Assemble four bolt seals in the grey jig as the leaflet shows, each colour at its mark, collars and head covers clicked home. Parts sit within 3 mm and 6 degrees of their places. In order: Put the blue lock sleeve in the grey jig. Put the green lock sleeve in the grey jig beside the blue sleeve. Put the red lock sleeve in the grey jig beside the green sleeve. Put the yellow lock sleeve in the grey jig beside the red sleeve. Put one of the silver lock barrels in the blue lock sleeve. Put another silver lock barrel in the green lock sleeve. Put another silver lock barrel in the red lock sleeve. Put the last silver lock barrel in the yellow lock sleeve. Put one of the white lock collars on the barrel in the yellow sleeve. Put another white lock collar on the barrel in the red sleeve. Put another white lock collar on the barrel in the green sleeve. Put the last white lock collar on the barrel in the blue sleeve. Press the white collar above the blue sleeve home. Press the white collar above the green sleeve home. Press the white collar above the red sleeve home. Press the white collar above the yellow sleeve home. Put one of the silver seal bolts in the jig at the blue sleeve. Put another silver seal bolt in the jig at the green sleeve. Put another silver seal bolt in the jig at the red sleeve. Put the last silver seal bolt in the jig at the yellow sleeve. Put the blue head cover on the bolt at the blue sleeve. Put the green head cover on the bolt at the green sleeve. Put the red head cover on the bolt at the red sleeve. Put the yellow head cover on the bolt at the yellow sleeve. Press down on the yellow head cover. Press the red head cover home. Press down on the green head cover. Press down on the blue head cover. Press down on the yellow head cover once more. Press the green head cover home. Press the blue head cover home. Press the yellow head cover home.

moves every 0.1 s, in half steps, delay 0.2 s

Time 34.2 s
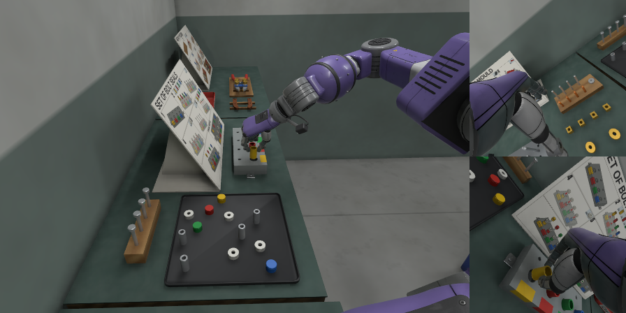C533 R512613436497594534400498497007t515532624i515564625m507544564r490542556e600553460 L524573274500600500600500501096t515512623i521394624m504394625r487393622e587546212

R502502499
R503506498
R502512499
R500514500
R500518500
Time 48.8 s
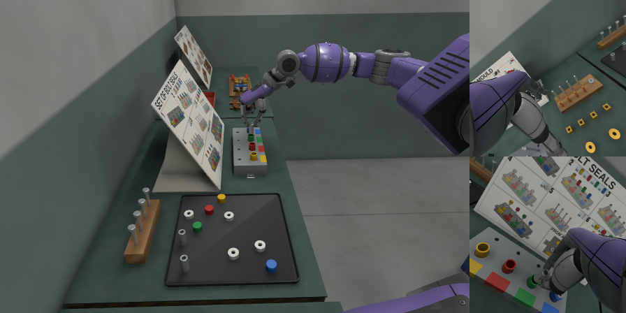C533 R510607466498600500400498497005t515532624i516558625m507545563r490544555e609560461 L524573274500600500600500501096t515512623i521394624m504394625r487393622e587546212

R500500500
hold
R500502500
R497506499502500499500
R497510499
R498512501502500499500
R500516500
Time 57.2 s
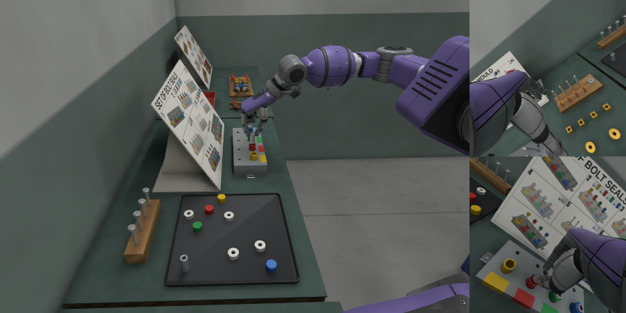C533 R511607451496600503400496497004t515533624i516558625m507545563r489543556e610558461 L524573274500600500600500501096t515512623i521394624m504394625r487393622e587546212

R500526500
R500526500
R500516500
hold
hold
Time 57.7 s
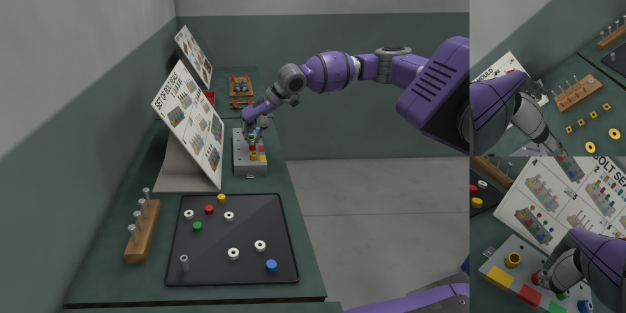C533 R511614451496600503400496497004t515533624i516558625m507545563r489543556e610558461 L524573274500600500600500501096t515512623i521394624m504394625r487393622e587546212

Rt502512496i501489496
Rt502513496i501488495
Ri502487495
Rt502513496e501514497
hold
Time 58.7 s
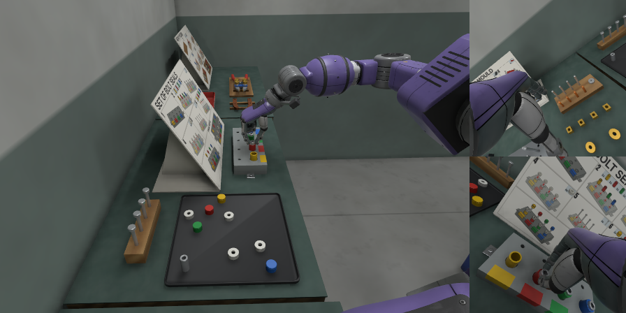C533 R511615451496600503400496497004t516533624i516558625m507545563r489543556e611562461 L524573274500600500600500501096t515512623i521394624m504394625r487393622e587546212

Re499534494
Re499542491
Re498546489
Re496552486
Re492558482
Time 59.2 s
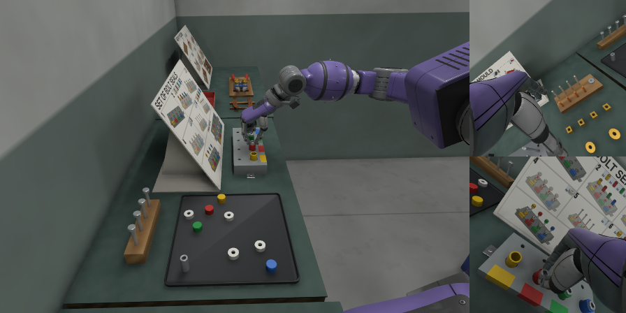C533 R511615451496600503400496497004t516533624i516558625m507545563r489543556e611572459 L524573274500600500600500501096t515512623i521394624m504394625r487393622e587546212

Rt501511497i501490497e490558478
Rt500504499i500496499
R498502501t500499500i500501500
hold
Rt500498500i500501500
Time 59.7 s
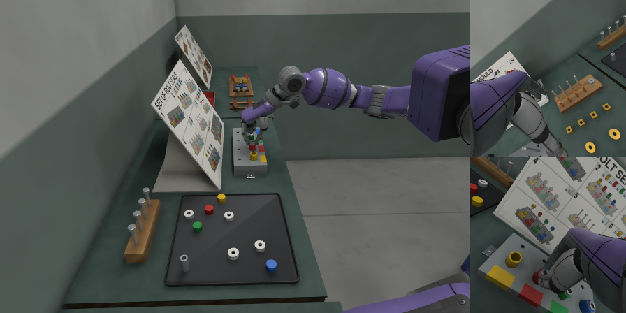C533 R511615451496600503400496497005t516532624i516559625m507545563r489543556e609585455 L524573274500600500600500501096t515512623i521394624m504394625r487393622e587546212

R500500500t500498500i500502500
R500496500t500495500i500506500m500500501r500500501
R499478491t500492500i500508500m500500504r500499505
R496460477t500495500i499507500m500499504
R489466446t500499500m499498508r501499505
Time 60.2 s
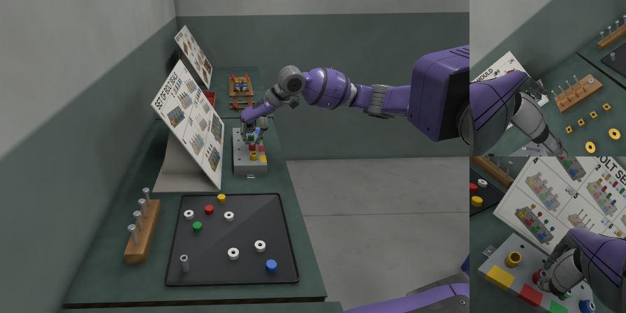C533 R511614451496600503400496497012t515527624i516564625m507544563r489543557e609584455 L524573274500600500600500501096t515512623i521394624m504394625r487393622e587546212

R482482413499498498500m499499507r501499505e469478507
R478494395
R478502392497498499500r500499503
R479506394m500501502e442528481
R478506395498498501500
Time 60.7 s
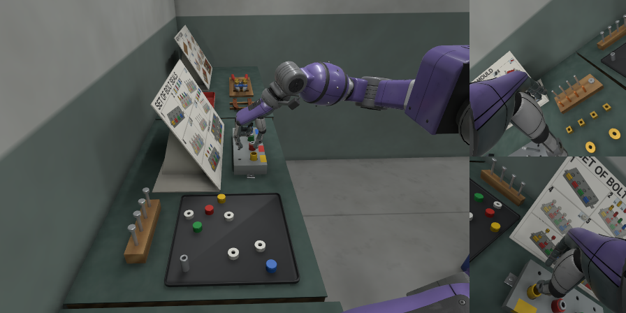C533 R506608431497600503400497496017t515525624i515570625m506543573r490541565e602578457 L524573274500600500600500501096t515512623i521394624m504394625r487393622e587546212

R476504391499496498500
R476504391499496498500
R475504394
R472504393498498501500
R465504400500496500500
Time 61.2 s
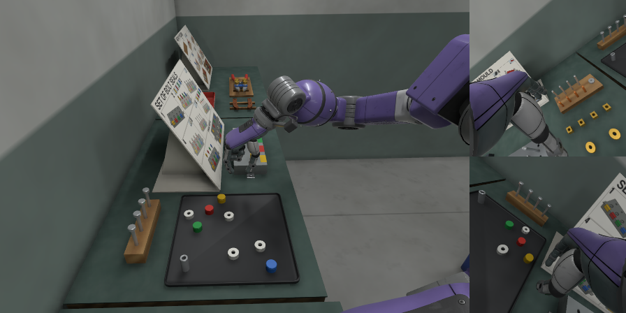C533 R500610401498600501400498494017t516525624i515570625m506543574r490540566e582589447 L524573274500600500600500501096t515512623i521394624m504394625r487393622e587546212

R458506402499496498500
R451506401
R448504403500498500500
R446504404500498500500
R446506404497498499500
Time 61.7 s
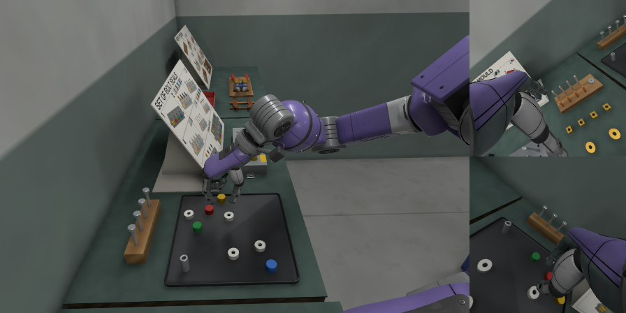C533 R489611374499600501400499491017t516525624i515570625m506543574r490540566e561597427 L524573274500600500600500501096t515512623i521394624m504394625r487393622e587546212

R447508406497498499500
R448510412498496501500
R460516433
R473520453
R486514476
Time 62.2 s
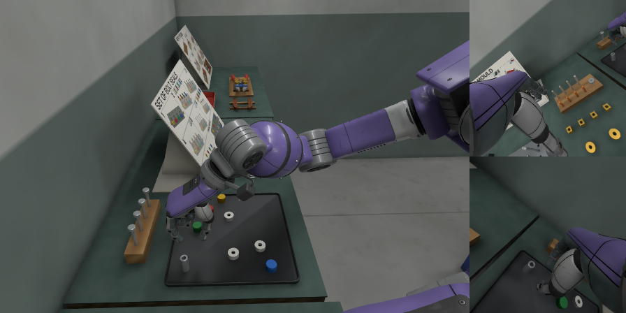C533 R474613348501600500401501488017t516525624i515570625m506543574r490540566e546595403 L524573274500600500600500501096t515512623i521394624m504394625r487393622e587546212

hold
R498502501
hold
R501502502t500501500i500497500
R501512502t500504500i500495500
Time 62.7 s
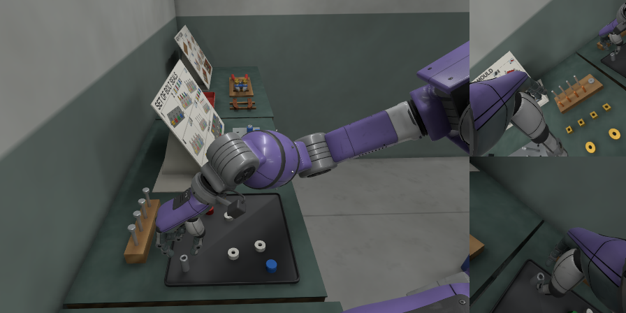C533 R472615344500600500401500489017t516525624i515570625m506543574r490540566e545595397 L524573274500600500600500501096t515512623i521394624m504394625r487393622e587546212

R501526502i500495500
R501528502t499504500i500494500
R498520501t499503500i500494500
R498508501t500503500i501494500
Rt500503500i501494500
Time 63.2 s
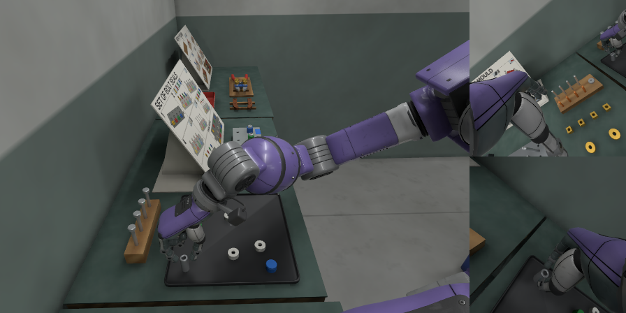C533 R472620344500600500401500489009t515529624i515563626m506544574r490540566e546597398 L524573274500600500600500501096t515512623i521394624m504394625r487393622e587546212

Rt500504500i501494500
R501498502t500502500i500496499
R505482509t501506498i501493497m500500498r500500498e495490512
R512464521t501511496i501489495m500500497r500500497
R527460547i502490496m500500497r500500497
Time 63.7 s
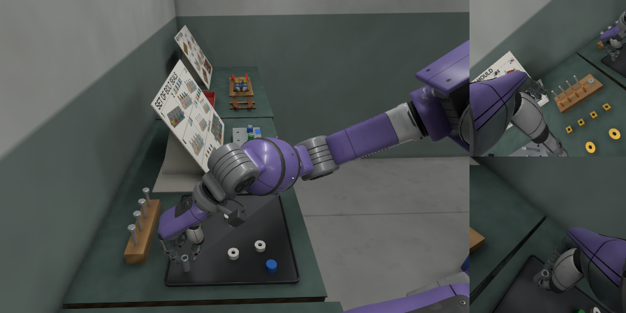C533 R472620344500600500401500489005t515531625i516558626m506544574r490540566e546597398 L524573274500600500600500501096t515512623i521394624m504394625r487393622e587546212

R544472574500502500500t501512497i502489497m500500497r500500497
R552482588m500500497r500500497
R552486592500502500500m500500497r500500497
R552488592502504499500i502488496m500500497r500500497
R552488592501504497500
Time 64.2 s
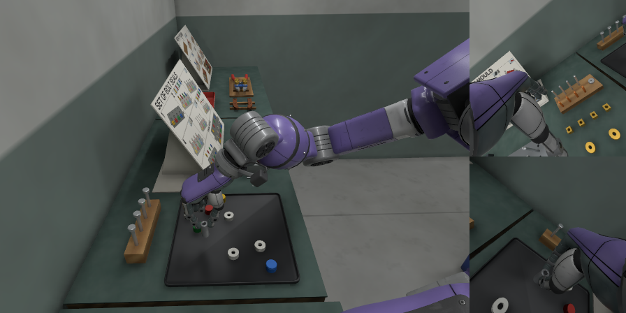C533 R482612362499600500401499490004t515532624i516557626m506544569r490540561e551597412 L524573274500600500600500501096t515512623i521394624m504394625r487393622e587547212

R551488595499502498500m500500497r500501498e560486583
R550488596500502500500
R544488595t502511497m500500497r500501498
R539488598499502498500
R535488600499504498500
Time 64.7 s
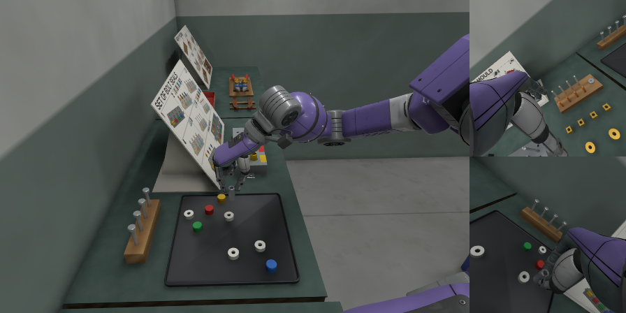C533 R496609388498600500400498493004t515532624i517557626m506544565r490541557e568596434 L524573274500600500600500501096t515512623i521394624m504394625r487393622e587547212

R533486604m500501499r500502499
R529488601500502500500
R529488604500504500500
R528492599502504499500
R525496594e564466523
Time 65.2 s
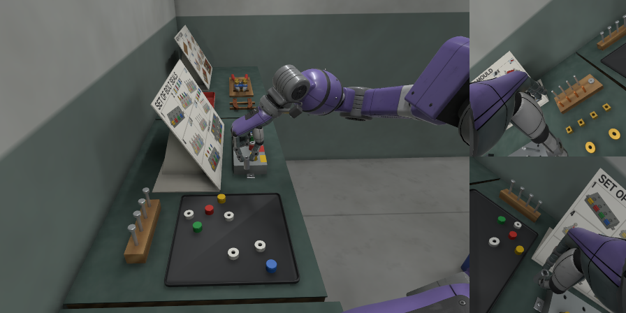C533 R506605416498600499400498495004t515532624i517557626m506545563r490543556e589584452 L524573274500600500600500501096t515512623i521394624m504394625r487393622e587547212

R520504577
R514514552500502500500
R507514528
R503506510
hold
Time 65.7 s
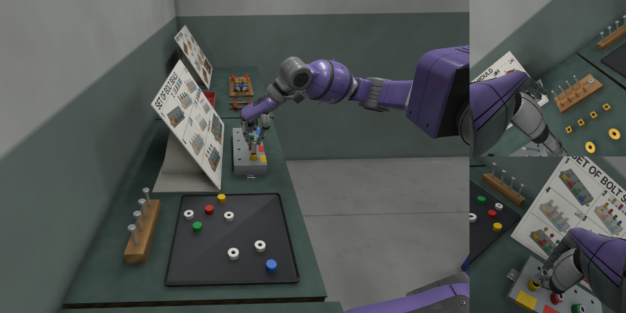C533 R511606436498600499400498497005t515532624i517557626m506545563r490543555e605579457 L524573274500600500600500501096t515512623i521394624m504394625r487393622e587546212

hold
R500504500502500503500t503512497
R499508503501500506500
R499512503
R500514500
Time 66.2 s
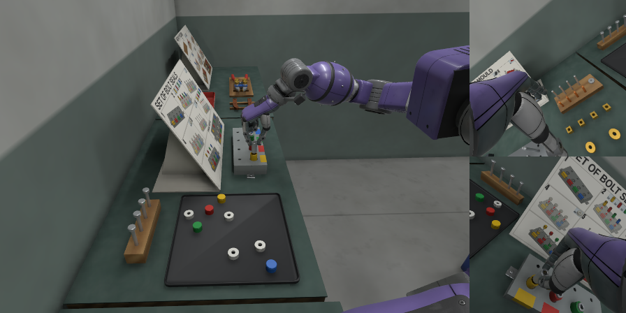C533 R511607436497600500400497497004t516532624i517557626m506545563r490543555e606581456 L524573274500600500600500501096t515512623i521394624m504394625r487393622e587546212

R500520500
R500524500
R500526500
R500524500
R500514500
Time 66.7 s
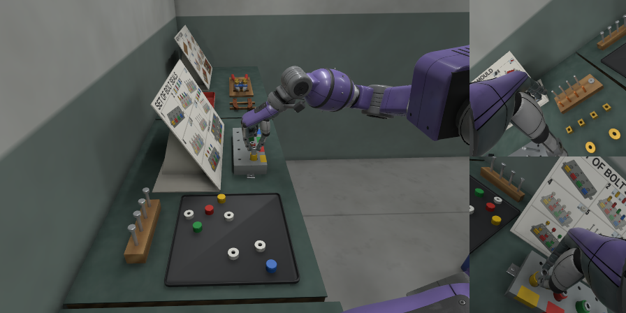C533 R511612437496600500400496497004t516532624i517557626m506545563r490543555e607584455 L524573274500600500600500501096t515512623i521394624m504394625r487393622e587546212

hold
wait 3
R500502500t500506499i500494498
Rt500501500i500499500
R500504500t500499500i500501500
Rt500499500i500502500
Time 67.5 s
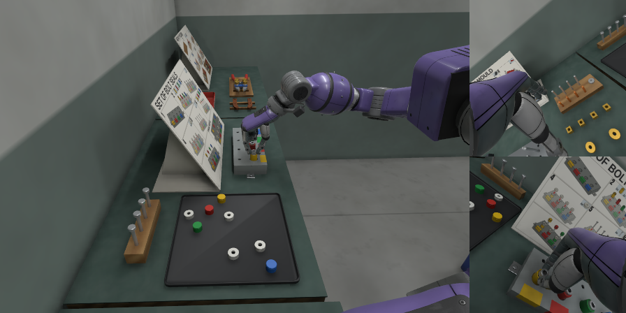C533 R511615437496600500400496497005t516532625i517558626m506545563r490543555e608586454 L524573274500600500600500501096t515512623i521394624m504394625r487393622e587546212

R500502500t500498500i500502500
R500496500t500497500i500503500
R499478494t500491499i499511499m500498503r500498504
R494462482t500488499i499514499m500499504r500497506
R485468451500498500500t500493500i499510500m500499508r500497507
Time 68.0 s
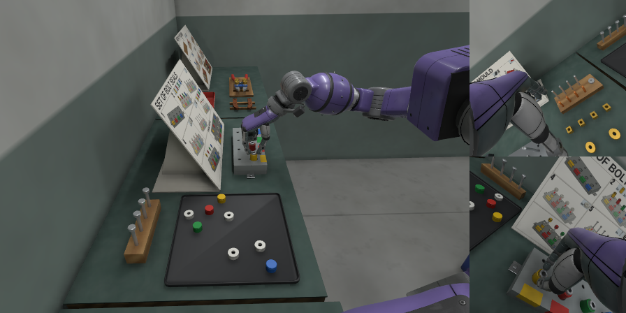C533 R511614437496600500400496497009t516529625i516560626m506545563r490543555e608585454 L524573274500600500600500501096t515512623i521394624m504394625r487393622e587546212

R475484422499496498500t499498500i499504500r500499506
R471502411499496498500m500500506e438502490
R470516409499496498500e432542471
R469522404499496498500t500501500r500500501
R471522403499496498500
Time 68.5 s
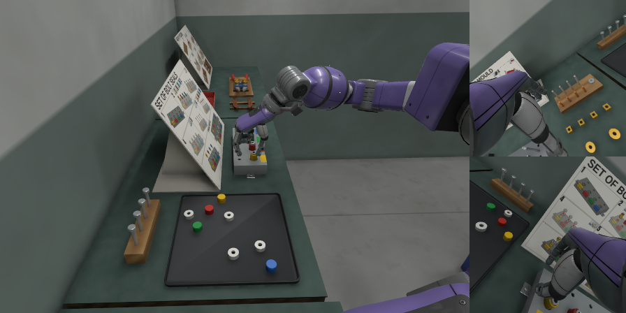C533 R506609422497600500400497495024t515520624i515573626m506543572r490540565e597581455 L524573274500600500600500501096t515512623i521394624m504394625r487393622e587546212

R470520406500496500500r500500501
R471522408502494499500
R472526410501494497500
R475528417
R480528435499498498500
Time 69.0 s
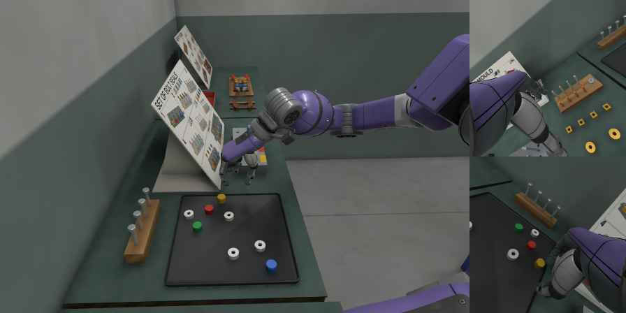C533 R498615395499600500400499491023t515521624i515573625m506543574r490540566e578595441 L524573274500600500600500501096t515512623i521394624m504394625r487393622e587546212

R487526459
R493516481
hold
hold
R501500502
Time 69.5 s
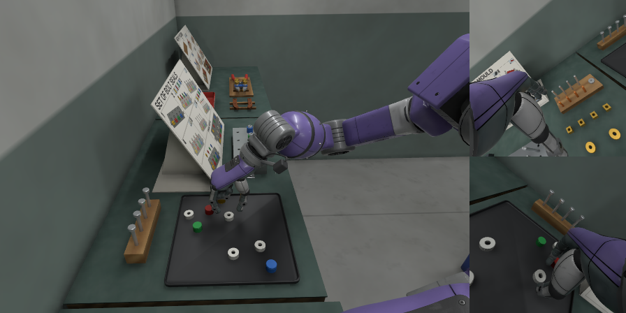C533 R493622380501600500401501489023t515521624i515573625m506543574r490540566e569601430 L524573274500600500600500501096t515512623i521394624m504394625r487393622e587546212

R501502502t500502500i500497500
R501512502t500504500i500495500
R500522500t500504500i500495500
R500522500t500504500i500494500
R500516500t500503500i500494500
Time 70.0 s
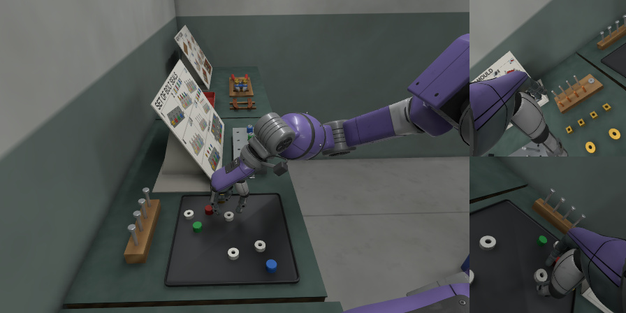C533 R494624381500600500401500489019t515523624i515570626m506543574r490540566e570602430 L524573274500600500600500501096t515512623i521394624m504394625r487393622e587547212

Rt500503500i500494500
Rt500504500i501494500
R502502499500498500500t500504500i501493500
R501498502t500502500i501496499
R504480507500500500500t500506498i501492497m500500499r500500498
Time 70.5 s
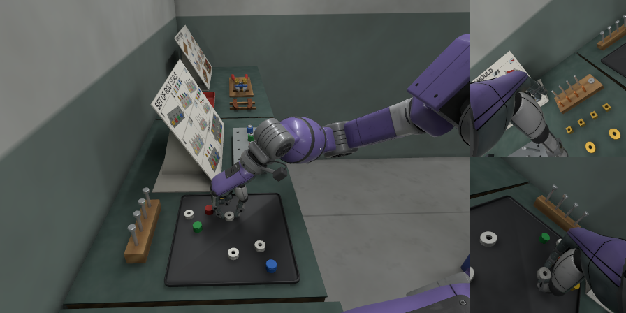C533 R493626380500600500401500489011t515527624i515563626m506543574r490540566e571603430 L524573274500600500600500501096t515512623i521394624m504394625r487393622e587547212

R506460518t501511497i502489496m500500497r500500497
R514454543500502500500t501512497r500500497
R522458573500504500500t501513497i501489497m500500497r500500497
R528466588500504500500m500500497r500500497
R529472592500504500500t501512497m500500497r500500497
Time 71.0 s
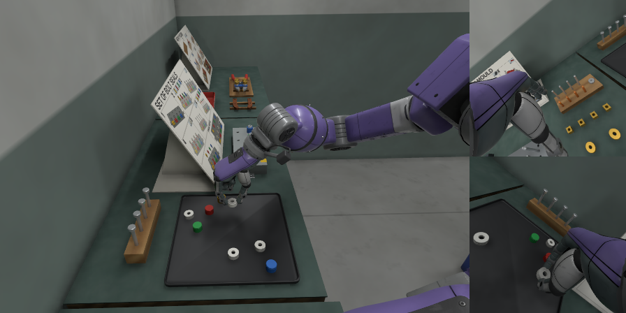C533 R496618387500600500401500489010t515528624i516561625m506544571r490540563e572600434 L524573274500600500600500501096t515512623i521394624m504394625r487393622e587547212

R529476592500504500500i502488496m500500497r500500497
R530478594500504500500
R530478594500504500500m500500497r500501498
R529480592500504500500
R529488592500504500500m500500497r500501498
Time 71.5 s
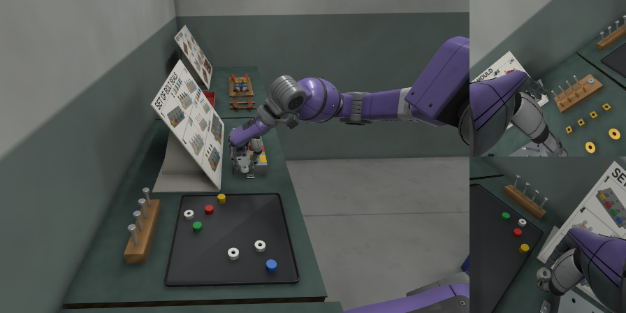C533 R504611413499600500400499493010t516528624i515561626m507544567r490540559e589588450 L524573274500600500600500501096t515512623i521394624m504394625r487393622e587547212

R526498584500504500500
R520508565500504500500
R514516543m500501499r500502499
R508512521
hold
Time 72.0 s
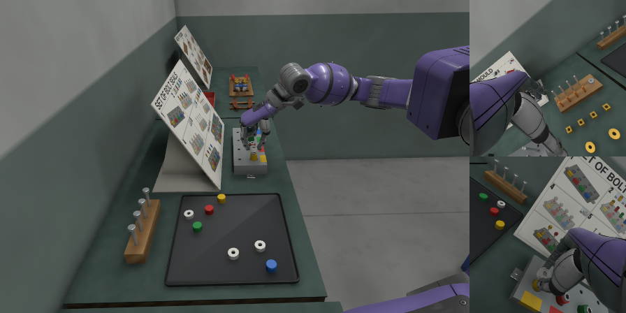C533 R511610435498600499400498497010t516528624i515561626m507544564r490542556e605578457 L524573274500600500600500501096t515512623i521394624m504394625r487393622e587547212

hold
hold
R497504502
R496508500501500497500
R497510499
R498510501
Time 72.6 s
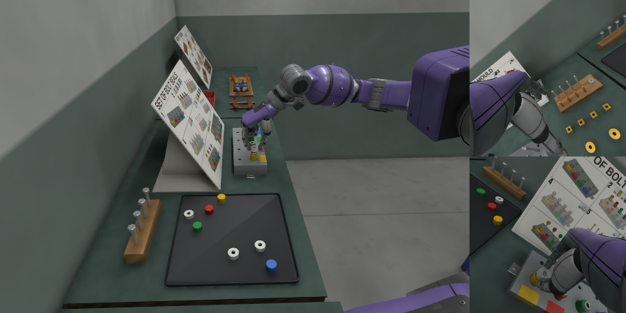C533 R511611437498600500400498497010t516528624i515561626m507545563r490543556e607579457 L524573274500600500600500501096t515512623i521394624m504394625r487393622e587547212

R500508500
R500504500
hold
hold
hold
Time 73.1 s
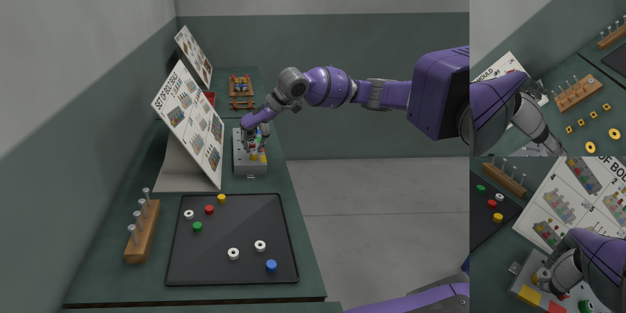C533 R511613436500600500400500497010t516528624i515561626m507545563r490543556e606579457 L524573274500600500600500501096t515512623i521394624m504394625r487393622e587547212

R500502500t500506499i501494499
Rt499500500i500499500
R500502500t500499500i500501500
Rt500499500i500501500
R500500500t501498500i500502500
R499494498t500497500i499503500
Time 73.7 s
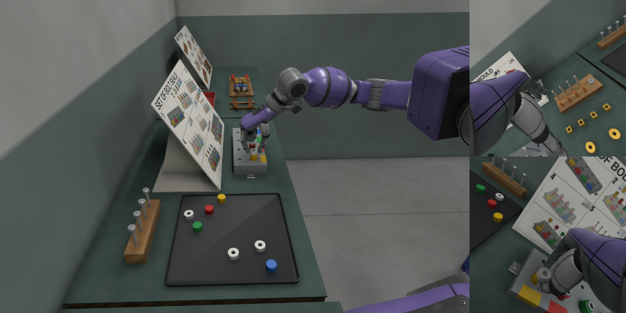C533 R511613437500600500400500497013t515526625i515563626m507545563r490543556e606579457 L524573274500600500600500501096t515512623i521394624m504394625r487393622e587547212

R498474492500498500500t500492500i500510500m500498503r500498504
R495458480500494500500t500495500m500497505r500497506
R487466450500484500500t500498500m500499507r500497507
R479484424500474500500i500501499m500500506r500499506
R475498410500468500500m500501506e447512489
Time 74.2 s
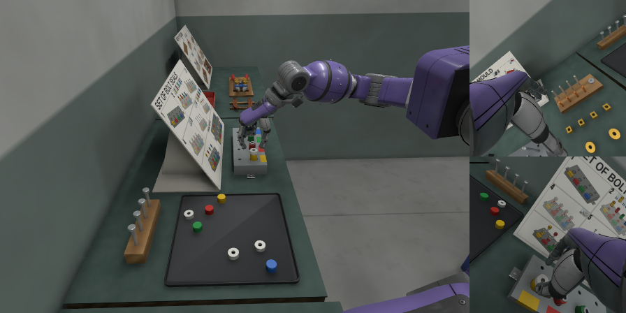C533 R510608433500600500400500493023t515520625i515573626m507542567r490541560e604576458 L524573274500600500600500501096t515512623i521394624m504394625r487393622e587547212

R473512402498466501500
R470520394498464501500r500500501
R469520393500464500500
R460518401500466500500
R447518410498466501500
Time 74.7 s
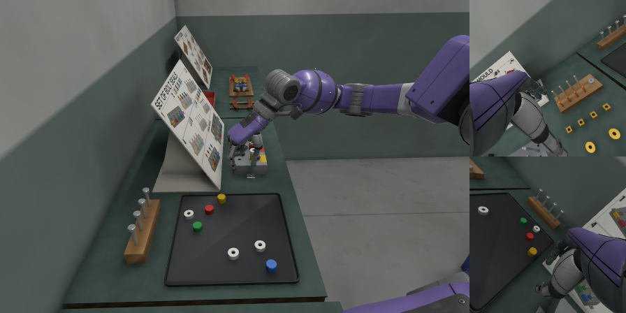C533 R503609407500600500407500463023t516521625i515573625m507543574r490540565e589582453 L524573274500600500600500501096t515512623i521394624m504394625r487393622e587546212

R429520423498464501500
R413520442500464500500
R404520459500466500500
R402524472499468503500
R422528481499474503500
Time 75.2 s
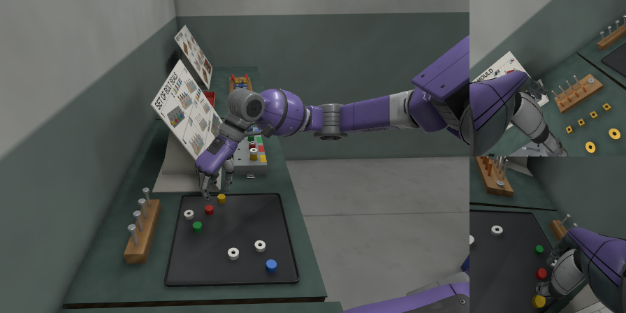C533 R484615386501600500425501434023t516521625i515573625m507543574r490540566e565591435 L524573274500600500600500501096t515512623i521394624m504394625r487393622e587546212

R448534491501484502500
R473526497501492502500
R491512501
hold
hold
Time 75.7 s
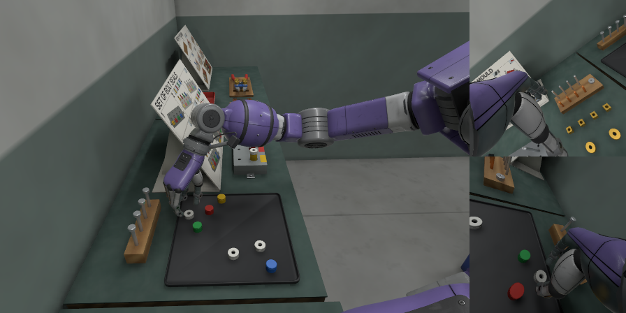C533 R468622382501600500438501421023t516521625i515573625m507543574r490540566e550589420 L524573274500600500600500501096t515512623i521394624m504394625r487393622e587546212

R498512501t500502500
R498524501t500505500i500496500
R498524501t500505500
R498514501t500505500i500496500
R500506500t499505500i499496500
